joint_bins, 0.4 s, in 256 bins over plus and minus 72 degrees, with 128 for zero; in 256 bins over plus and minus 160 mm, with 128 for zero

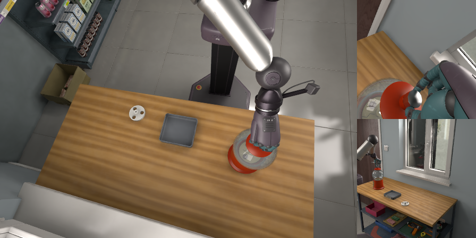R joints 29 46 66 108 89 -40 -108, 553 174 318, 1 -1 -100, 97 24 1, 13, tips 15 28 124, 15 67 125, 7 45 63, -10 42 56, -22 42 51. Torso joints 839. Base. Camera 735 27 939, -31 -20 -93, -23 96 -14

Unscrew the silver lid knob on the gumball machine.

114 125 121 125 129 108 162 39 127 117 131 126 143 132 128 128 128 128 128 128 128 128 128 128 128 128 128
